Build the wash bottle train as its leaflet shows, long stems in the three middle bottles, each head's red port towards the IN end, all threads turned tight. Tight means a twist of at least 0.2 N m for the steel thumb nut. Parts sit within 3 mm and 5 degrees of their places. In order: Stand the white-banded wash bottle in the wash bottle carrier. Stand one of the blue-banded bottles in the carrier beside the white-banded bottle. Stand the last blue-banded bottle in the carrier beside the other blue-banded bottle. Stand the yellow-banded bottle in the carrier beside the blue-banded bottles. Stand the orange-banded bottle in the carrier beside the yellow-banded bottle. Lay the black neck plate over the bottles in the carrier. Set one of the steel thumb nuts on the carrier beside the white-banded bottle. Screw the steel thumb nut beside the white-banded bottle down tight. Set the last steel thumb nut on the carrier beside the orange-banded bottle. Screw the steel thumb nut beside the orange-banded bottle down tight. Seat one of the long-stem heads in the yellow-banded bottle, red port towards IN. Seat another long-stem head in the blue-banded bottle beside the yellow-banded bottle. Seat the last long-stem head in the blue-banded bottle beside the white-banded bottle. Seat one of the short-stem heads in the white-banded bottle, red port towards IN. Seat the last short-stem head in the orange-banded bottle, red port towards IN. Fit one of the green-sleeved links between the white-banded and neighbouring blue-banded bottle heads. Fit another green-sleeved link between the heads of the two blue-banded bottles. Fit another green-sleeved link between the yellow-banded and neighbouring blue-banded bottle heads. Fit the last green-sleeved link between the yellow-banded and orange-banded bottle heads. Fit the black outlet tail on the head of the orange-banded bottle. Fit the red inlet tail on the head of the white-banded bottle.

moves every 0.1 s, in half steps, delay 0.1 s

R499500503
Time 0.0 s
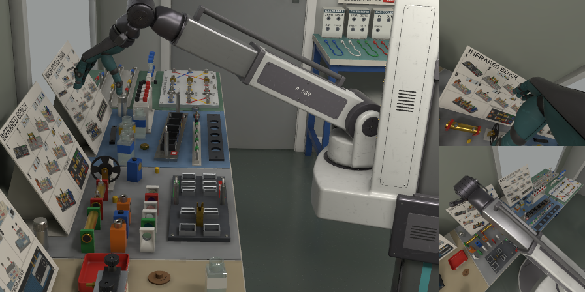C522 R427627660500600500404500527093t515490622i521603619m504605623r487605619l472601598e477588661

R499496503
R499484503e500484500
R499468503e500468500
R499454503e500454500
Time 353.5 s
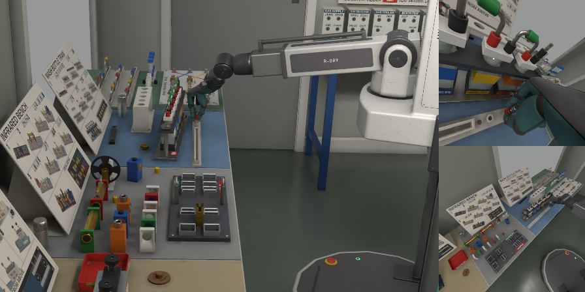C522 R486699815500600500428500569008t515536622i523559622m506559623r492530572l483531564e533645792

R498444501500494500500
R498416501500484500500
R496400491500478500500
R489400472500474500500i500498500r500500498l501500500
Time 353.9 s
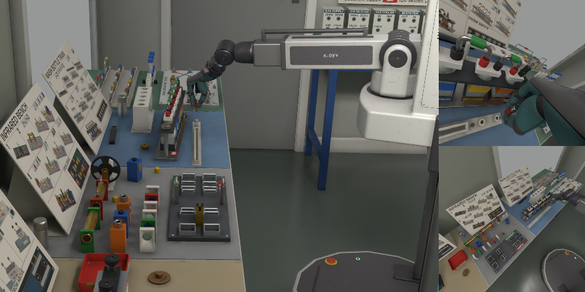C522 R486685814500600500423500563008t515536622i523559622m506559623r492530571l483531564e534636793

R480416444500474500500t500506498i500497499m500497499r500500497l501500499
R472438420499474498500
R467454405497474499500m500496499r500500497
R465458401498472501500l501500499
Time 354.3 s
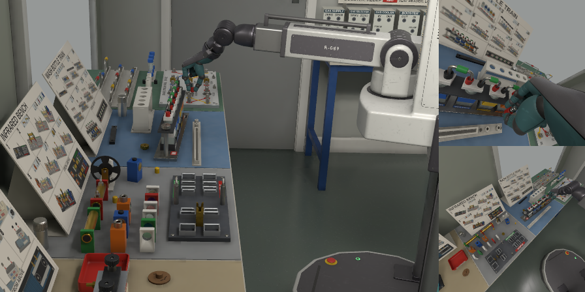C522 R482669801501600501412500548007t515536622i524558622m506559623r492530570l483531562e533621787

R466460400498472501500
R466460400498474501500
R466460403500474500500
R465460401499474498500
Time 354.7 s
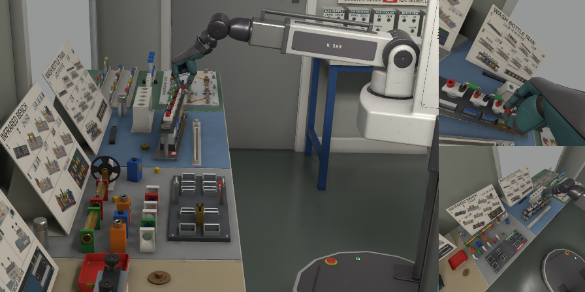C522 R475660780500600501405500530007t515536622i524558622m506559623r492530569l483531561e528614774

R466464400497472499500
R466468400498472501500
R470492410498478501500
R475530428498486501500
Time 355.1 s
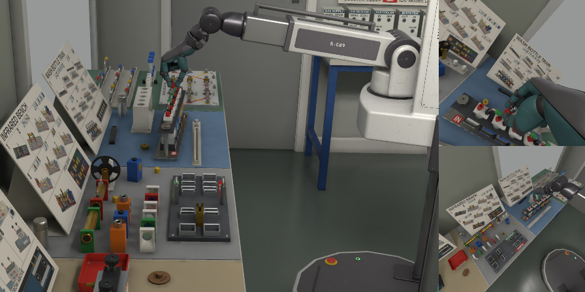C522 R468653758500600501401500511007t515536622i524558622m506559623r492530569l483531561e521607761

R484552453497492499500
R491554479
R497538495
hold
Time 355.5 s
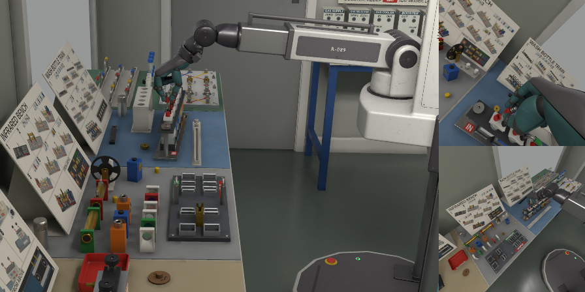C522 R465663750501600500400501506007t515536622i524558622m506559623r492530569l483531561e517614754

hold
R499500503
hold
R501500502501500502500
R501500502502500503500
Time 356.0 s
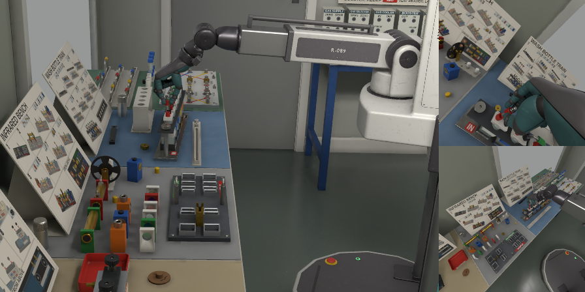C522 R465664749500600500400500506007t515536622i524558622m506559623r492530569l483531561e517616753

R503500501503500505500
R503502501506500506500
R503502501506500506500
R501502502504500507500
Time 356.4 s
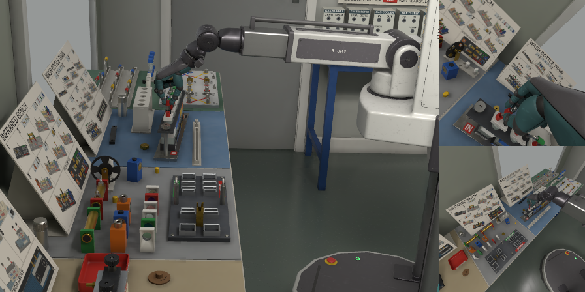C522 R465664749497600504400497506007t515536622i524558622m506559623r492530569l483531561e519617752

R501504502503500505500t500506498i500499500m500496498r499500498
R503506501502500503500
R503510501
R501516502
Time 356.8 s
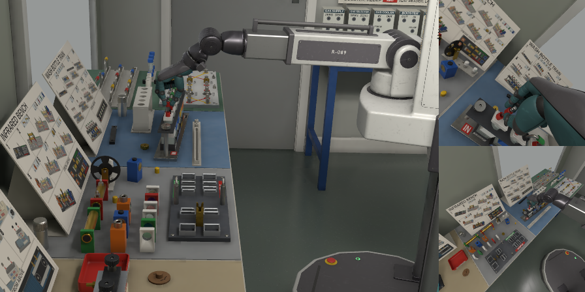C522 R466665749494600506400493506007t515536622i524558622m507559623r492529568l483531561e521618751

R499518503t500505498r500500499
R499518503t500504499l501500502
R499514503r500500501
hold
